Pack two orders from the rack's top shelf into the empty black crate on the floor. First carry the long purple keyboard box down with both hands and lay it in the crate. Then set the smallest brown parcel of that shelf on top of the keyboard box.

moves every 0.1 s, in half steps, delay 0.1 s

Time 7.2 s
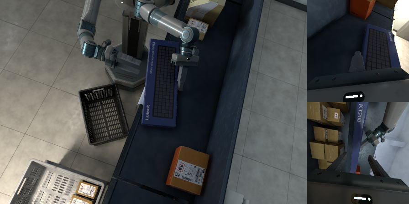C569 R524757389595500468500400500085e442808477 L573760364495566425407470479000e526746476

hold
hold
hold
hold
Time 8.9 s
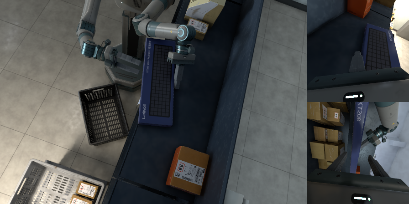C569 R523757389595500467500400500085e442808477 L570760365496566425407470479000e526766465

R498502499500502500500 L509466536499502497500e512500495
L510448555500500491500
R497500501 L506434568499500484500
R496498504 L496426574498500472500
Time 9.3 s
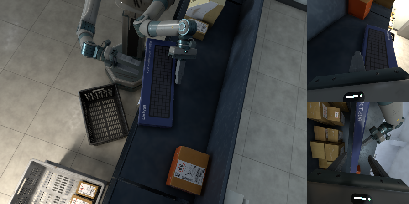C569 R523758388594500467500400500085e442808477 L571754371497566425406473480000e528768464

R496500504498502499500 L490428573499498462500
R496500503 L484434563500498455500
R496502500500502500500 L483444552500498455540
R496502498500502500500 L483452543500498455540
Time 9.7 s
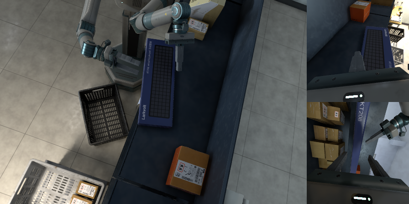C569 R522758388594500466500400500085e441809477 L570742383512565425402494479001e523765468

R499502497 L482458540498498454540
R498502499500502500500 L480460539499498453540
R497502501 L476464539499498453529
R496502503500502500500 L475466541501498453500e484542496
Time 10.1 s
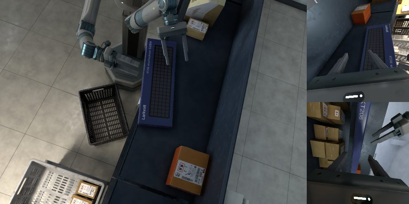C569 R522759387594500465500400500085e441809477 L566736389530559425405521478085e517768470

R497500501 L470468541500500455500e491550491
R498500499500502500500 L468474540502500456500e502554483
R501500498 L465478538503500454500e497556487
R500502500 L460482540503500454500
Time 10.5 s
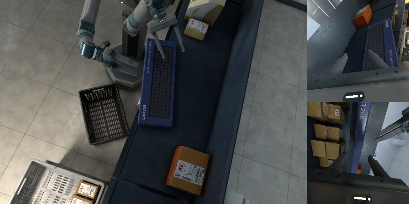C569 R521759386593500464500400500085e441809477 L561730395545549425414546478085e514776470

R499502502500502500500 L452488545505500455500
L443492550505500455500
R496500503 L436498555507500454500e476564508
L429508560507500454500e486572502
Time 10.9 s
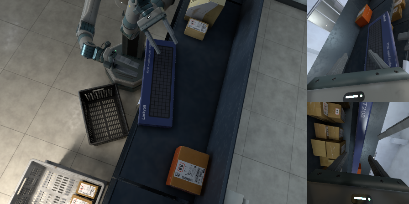C569 R521760386593500463500400500085e441810477 L552729403557537426430568479085e510785470

R500502500 L424520562511500456500e491572500
R503502499500502500500 L420534565513500457500e493578501
L421546568515500458500e494578504
R499500502 L425556572516498459500e494588508
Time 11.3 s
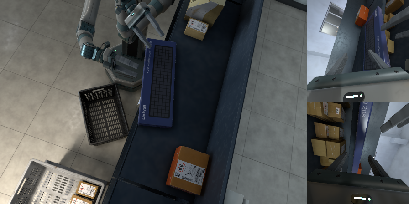C569 R521760385593500463500400500085e441810477 L539732413565524428450585484085e507797471

R499498502 L437564571516496459500e495588511
R499500502 L453570570515494461500e505592507
R500502500500502500500 L469574565516492463500e512594506
L489572557515490465500e512596513
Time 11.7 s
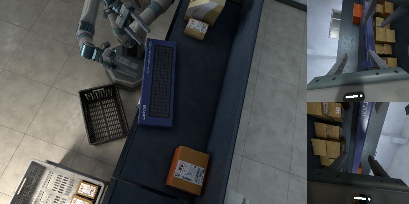C569 R520760385593500462500400500085e441810477 L528743425571513431474596492085e506812473

L503570551514488469500
R502500501 L514560543510488471500
L519550537508490475500
R499500502 L520536528507492481500
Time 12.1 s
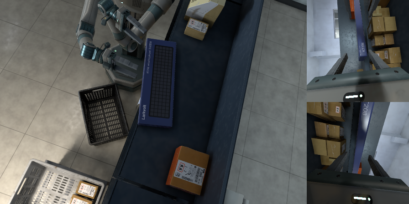C569 R520761384592500462500400500085e441810478 L527755433577504436493600498085e509828475

R501500503500502500500 L517526520505494487500
hold
hold
R501498503
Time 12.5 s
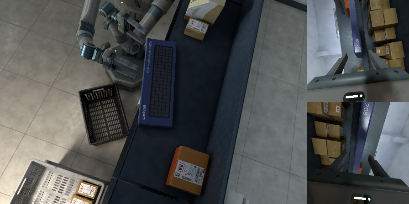C569 R520761384592500461500400500085e440811478 L530760436579499438501600500085e512836475

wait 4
L503498504
R505496507 L504496506
hold
hold
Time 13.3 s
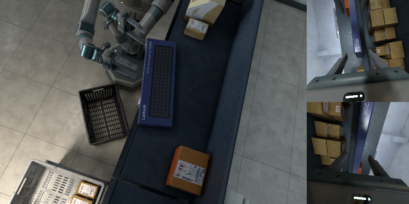C569 R520761384592500461500400500085e440811478 L530760436579500438501600500085e512836475

R502498505
L503498504
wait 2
R513496493 L513500493
R525494481497498501500 L521500481
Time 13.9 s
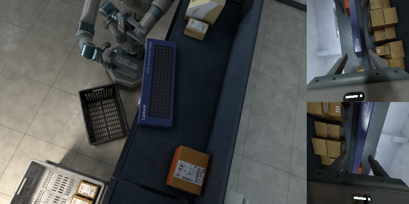C569 R520761385592500461500400500085e440811478 L530759436579500438501600500085e512836475

R540490471 L531500471499498502500
R548492468 L537500467e527502482
R548494471 L539500468e531502480
R548496477500500500496 L536500473500500500496e529504483
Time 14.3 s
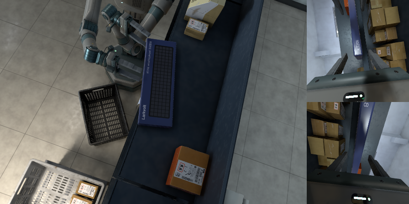C569 R526760379593500462500400501085e447805477 L535760431579500439500600500085e515836474

R544496484 L531498478e525504486
R539496489500500500496 L527498482500500500496e524504488
R534496490 L523498485
R529498492500500500496 L520498488500500500496
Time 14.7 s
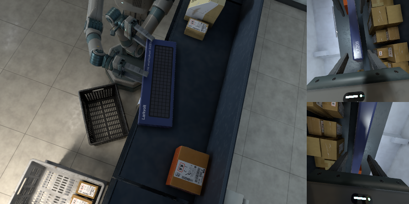C569 R534760375593500463500400501077e454798476 L540760426579500439500600500077e519837471

L514498494
R510500503502502501496 L507498499500500500496
R502498505
R498496508500500500496 L498498504500500500496
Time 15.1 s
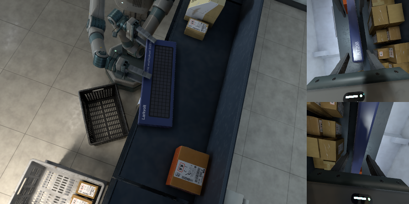C569 R537760374593500463500400500069e459794476 L542760425579500439500600500069e521837470

R496498507
R499498506500500500496 L500498504500500500496
L501498503
R501498507500500500496 L501498503500500500496
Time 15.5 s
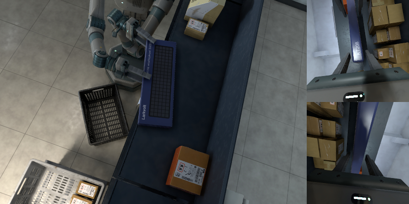C569 R537760374593500463500400500061e459793476 L542760425579500439500600500061e521837470

hold
R499498506500500500496 L500498504500500500496
R499498506
R499498506500500500496 L500498504500500500496
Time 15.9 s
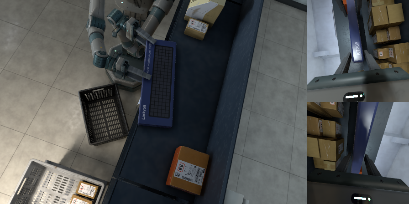C569 R537760374593500463500400500053e459793476 L542760425579501439500600501053e521837470

hold
R501498507500500500496 L501498503498500499496
hold
R500498509500500500496 L501498503500500500496
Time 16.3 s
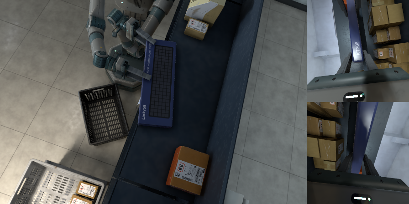C569 R537760374593500463500400500045e459793476 L542760425579500439500600500045e521837470

hold
R498498508497500501496 L500498504500500500496
R499498506
R499496506498500499496 L500498504500500500496
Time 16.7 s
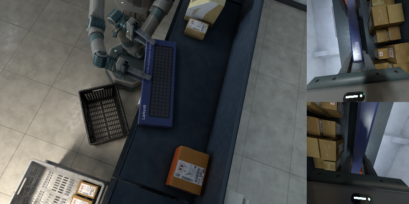C569 R537760374593500463500400500037e459793476 L542760425579500439500600500037e521837470

hold
R499496506500502500496 L500496504499500502496
hold
hold
hold
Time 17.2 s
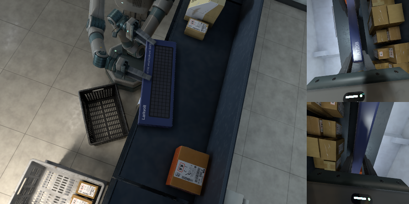C569 R537760374593500463501400500036e459793476 L542760425579500439500600500037e521837470

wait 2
R498496508 L499498506
R495496509 L497498505
hold
R495496509 L497498505500500500500
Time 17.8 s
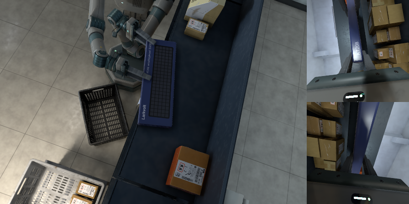C569 R537760374593500462501400500036e458794476 L542760425579500439500600500037e521837470

hold
hold
hold
R495486509 L497488505
R490478511 L492478507
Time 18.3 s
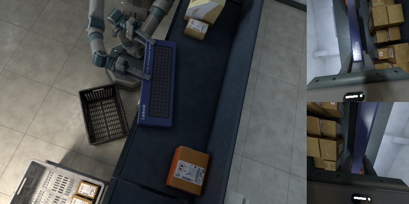C569 R536760374593500462501400500036e458794476 L542760425579500439500600500037e521837470

R477470511499502497500 L480472508498502499500
R462470512497504496500 L470472507499504497500
R444476510497508496500 L458478503497508496500
R430482505498510495500 L449484499498512495500
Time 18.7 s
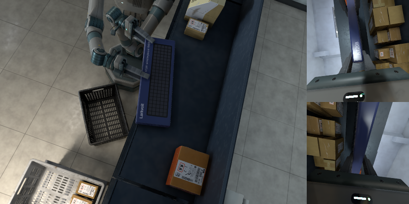C569 R533757374592501461501400500036e455793476 L539757425579501438499600500037e518834470

R415488500496514494500e451544500 L444492492498516495500e487502509
R407496493497518492500 L441496484497520492500
R395500487497524492500 L439500474497524492500
R387504481497528492500 L435504465497528492500
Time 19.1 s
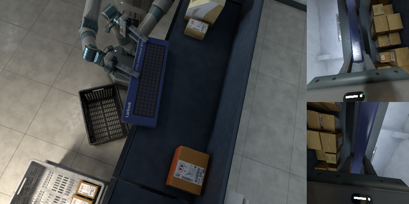C569 R520755373588498453498400500037e446801476 L530755423573498432502600500037e515833472

R376510475497532492500 L433506455500534491500
R370514472500534491500 L431508445502538492500
R368522469503538495500e437542518 L432512434504540496500e513512497
R371528466508538497500 L435514429508542497500e528498480
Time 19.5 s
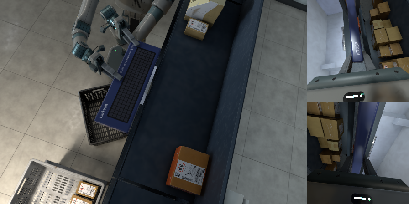C569 R499757368577495437494400501037e433810479 L519756415559495419506600499037e513836475

R382536467513538502500 L443518426514540503500e527490478
R396540470517536506500 L453520425520538505500e512484486
R414542474523532512500 L466524431524536510500e496478494
R430544483527528514500 L474526435529532514500e492472494
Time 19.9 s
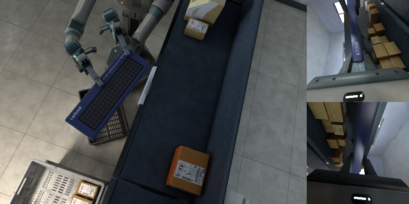C569 R477764361559501420494400494037e422815482 L508760402537503407506600505037e516835472

R447546489530524515500 L485528445532528516500
R459548493533522515500 L492530449535526515500
R469550495533520515500 L499532453535524515500
R476552499536518514500 L503536454537522515500
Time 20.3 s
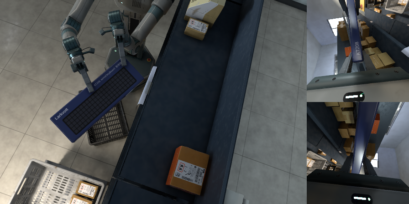C569 R466773358543522412501403476036e419809483 L504765391519523405499597524037e514829471

R481552502536518514500 L507538456537522515500
R483554507537518512500 L509540460538520513500
R487556512536518509500 L510544462537522512500e507456486
R489558517537520507500 L511546465538522510500
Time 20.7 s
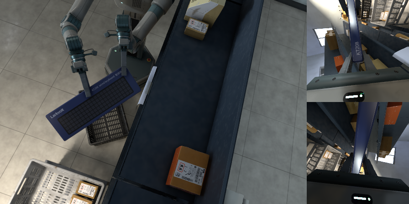C569 R461783357529545415504411454036e421801481 L504772383504546411496589546037e514820469

R488562523538522506500 L510550467538524508500
R490564529537522503500 L508552471538526506500
R489568535534526499500 L506556471535528502500e523458480
R489570544532528498500 L502558474534530499500e519456485
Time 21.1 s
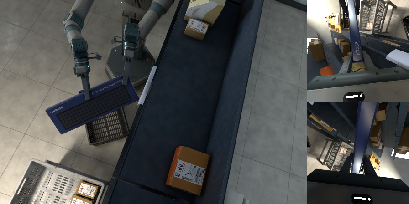C569 R459795359515565425501424434036e426794480 L505781376489565425499576565037e517812466

R487572552530530495500e518522496 L497560480531532496500e512456490
R485574560529532492500 L491560487530532493500e512454490
R486574567525532490500 L486562493527534491500e509456491
R488574572523534489500 L482562495525536490500e512458490
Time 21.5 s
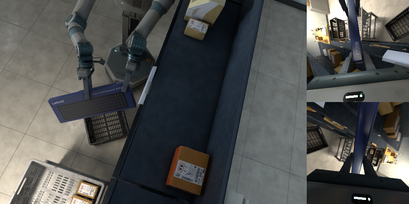C569 R457808367503579438486439422036e429797479 L505791372478579442514561578037e519805464

R490574578522536489500 L478564500523538489500e513456493
R491574583520536488500e466542510 L477566506523538489500e514458494
R496572588520536488500e454534515 L475566514522538489500e513464493
R498568589518534487500e451530518 L475566519522536489500e516466495
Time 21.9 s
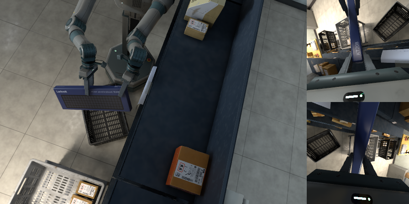C569 R454822379496587451465453419036e426805480 L501803370472588461535547581037e520798463

R502566589517532488500e453528517 L475564523519534489500e513470491
R507562584516530490500e455520518 L479562528518532491500e513476493
R509554579513526491500e458506517 L484558528517528493500e515478497
R512548573513524493500e461498516 L487554529517524493500e515478497
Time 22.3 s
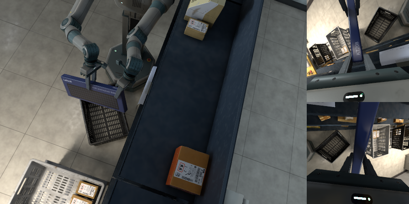C569 R454835393492593463446465424036e418810483 L496814373471593478554535576037e521794463

R514540565513520493500e467492512 L492548529514520494500e512484495
R514532556509516496500e475490510 L497542528513516496500e513484496
R510518539506510496500e485492503 L498526521510510498500e514488494
L502512514
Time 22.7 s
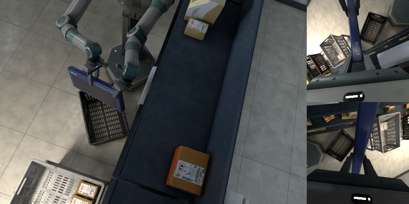C569 R456843405491596472435474429036e412809485 L494823377472596490565527571037e520793463

hold
hold
hold
hold
hold
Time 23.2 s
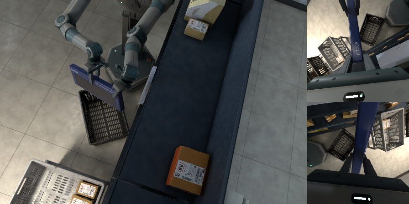C569 R456845407492596474433475430036e411808486 L494825378473596492567525570037e520793463

R504494502496500500500 L505498507
R506494501 L508498506
hold
hold
R504494502
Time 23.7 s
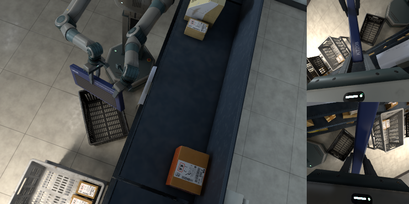C569 R457845407491596474433475430036e411808486 L494825378473596492567525570037e520793463

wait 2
R501514516497504496500e487500504 L495518515504506500500
R498534530500510496500e477508511 L486540524505510498500
R494556546501514494500e467524517 L476560530509516496500
R492562552502516492500 L469566534509518496500
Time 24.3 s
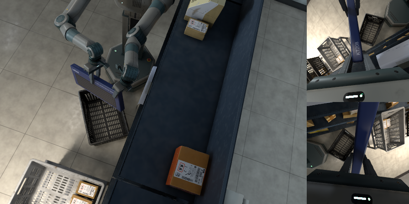C569 R457848409491596475431476431036e409809487 L494828379473596493568524569037e519795463

R492564552502516492500 L469568534510518494500
R494556546503514495500 L475560532509516496500
R500536531 L486540524
R503514517499504497500 L496520516
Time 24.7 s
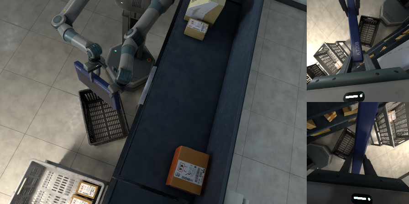C569 R455859417493597479424481438036e403816491 L488839383476597499576519563037e516801465

hold
hold
L504498509
hold
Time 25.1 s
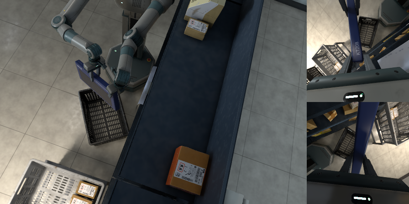C569 R455862419493598480423482439036e402817492 L487842384477597500577518561037e516802465

hold
hold
R504496502 L503500508
R504500502e507506495 L503504508e513498491
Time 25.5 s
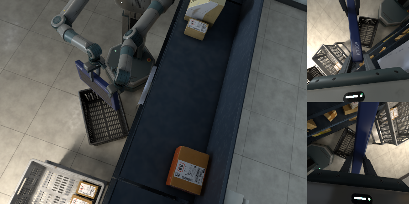C569 R455862419493598480423482439036e402817492 L487842384477597500577518561037e516802465

R504506502e507514495 L503512508e513504491
R504516502e507522495 L503520508e515514492
R504522500e507530495 L504528506504502502500e516520490
R504532500e507536495 L504536506e516528490
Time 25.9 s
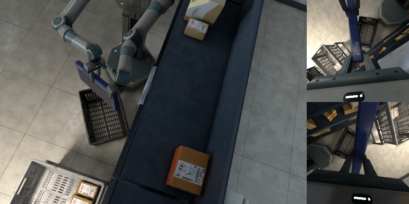C569 R455864419493598480423482439036e402820492 L487844384477597500577518561037e515804465

R504538502e507544495 L504544506e516536490
R504546502e506550496 L503550508e515544492
R502552501e505556498 L503558508e513548493
R502554501e505556498 L503560508e513550493
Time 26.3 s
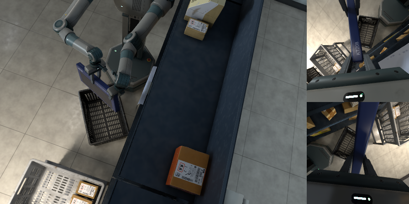C569 R455872419493598480423482439036e402827492 L487853384477597500577518561037e516811465

R502550501e506552496 L503554508e513546491
R504548502e506552496 L503552508e515544492
R504542502e506548496 L503546508e516540490
R504540502e506546496 L503544508e516536490
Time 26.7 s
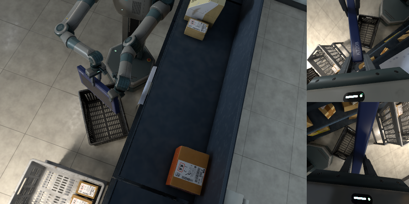C569 R455882419493598480423482439036e402836492 L487862384477597500577518562037e515821466

R504538502e506544496 L503542508e516534490
R504538502e506544496 L503542508e513534491
R504538502e506544496 L503542508e513536491
R503536499e506542496 L502540505e516534490
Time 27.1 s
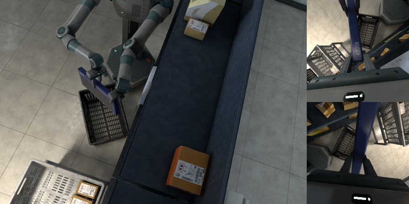C569 R455890419493598480423482439036e402844492 L487870384477597500577518561037e515829466

R503536499e506542496 L502542505e516534490
R504536500e506542496 L504540506e516534490
R504538502e506544496 L503542508e513536491
R504536502e506542496 L503540508e513536491
